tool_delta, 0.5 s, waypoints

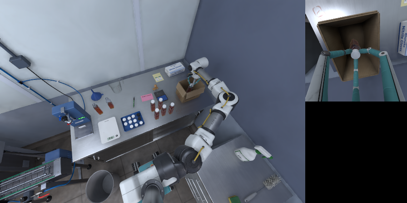R 377 918 734, 3 99 10, 30 -10 95, 25, tips 0 -21 199, 16 8 198, -17 9 198. Base. Camera 1999, 0 86 51, 100 0 0

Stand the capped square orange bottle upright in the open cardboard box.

R500500500500500500485t500513496i486490494m516488493 B500500500
